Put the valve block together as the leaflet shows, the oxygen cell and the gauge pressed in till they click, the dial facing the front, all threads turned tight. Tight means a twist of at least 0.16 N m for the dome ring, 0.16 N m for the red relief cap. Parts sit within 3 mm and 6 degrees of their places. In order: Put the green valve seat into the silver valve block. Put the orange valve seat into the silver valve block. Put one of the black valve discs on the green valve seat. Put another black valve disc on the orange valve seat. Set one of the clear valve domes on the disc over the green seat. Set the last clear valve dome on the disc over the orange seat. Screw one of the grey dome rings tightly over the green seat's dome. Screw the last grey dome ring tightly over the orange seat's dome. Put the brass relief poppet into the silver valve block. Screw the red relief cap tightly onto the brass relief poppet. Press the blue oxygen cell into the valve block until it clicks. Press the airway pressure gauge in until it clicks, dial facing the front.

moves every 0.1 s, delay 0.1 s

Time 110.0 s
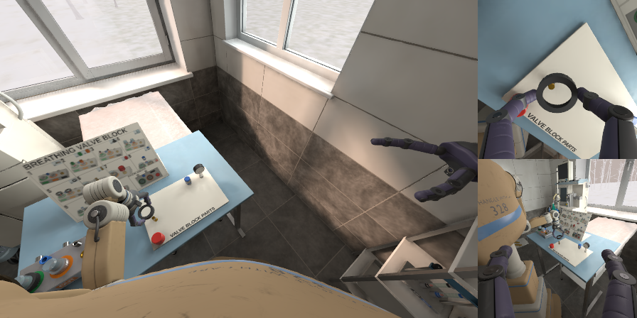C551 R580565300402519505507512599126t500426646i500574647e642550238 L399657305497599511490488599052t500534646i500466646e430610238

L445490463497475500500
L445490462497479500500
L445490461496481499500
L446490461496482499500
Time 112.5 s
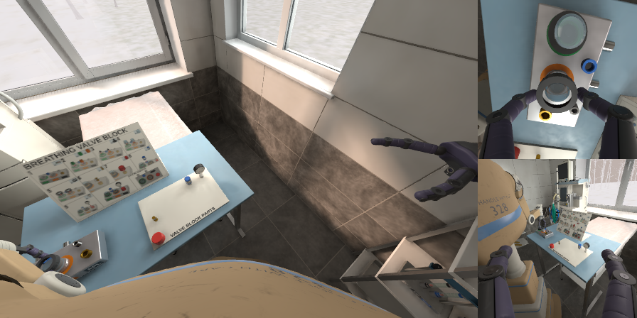C551 R580565300402519505508512599126t500426646i500574647e642550238 L342655263500600500425500566052t500534646i500466646e405606242

L500505499
L500504499
L499504499
L500505499
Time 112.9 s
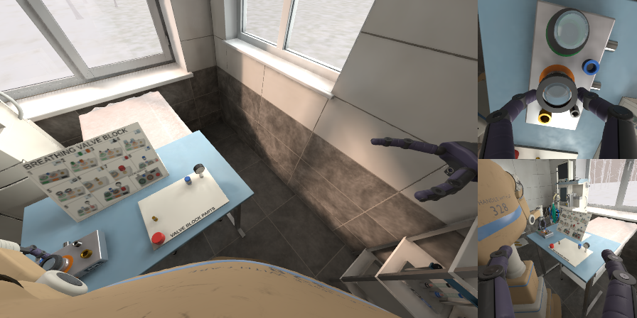C551 R580565300402519505508512599126t500426646i500574647e642550238 L342657263500600500425500566052t500534646i500466646e406606243

L500505499
L500505499
L500504499
L500504499
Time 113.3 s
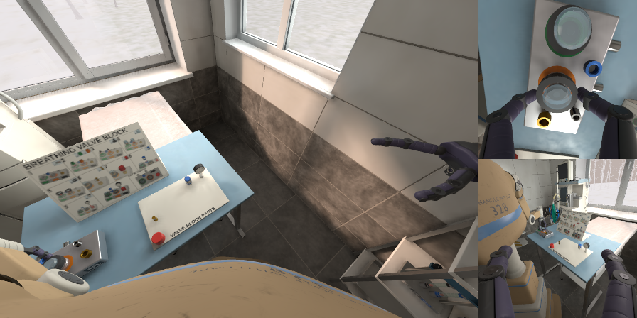C551 R580565300402519505508512599126t500426646i500574647e642550238 L343660263500600500425500566052t500534646i500466646e406606243

L499505499
L499505499
L500504499
L500504499
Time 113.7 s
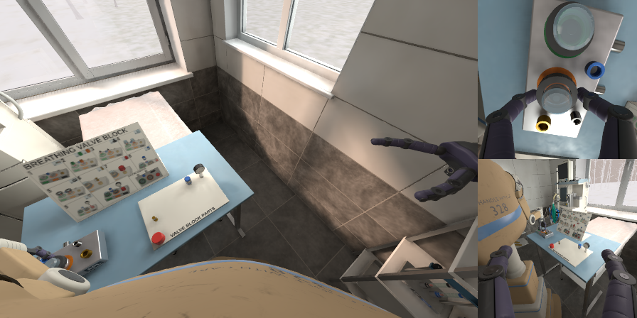C551 R580565300402519505508512599126t500426646i500574647e642550238 L343662263500600500425500566052t500534646i500466646e406606244

L500503499
hold
hold
hold
L499500499500523500500
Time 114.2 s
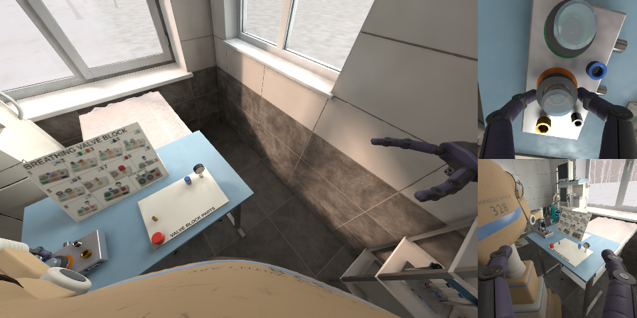C551 R580565300402519505508512599126t500426646i500574647e642550238 L342663263500600500425500566052t500534646i500465646e406606244

L499500499500546500500
L500500499500557500500
L500500499500557500500
L499500499500558500500
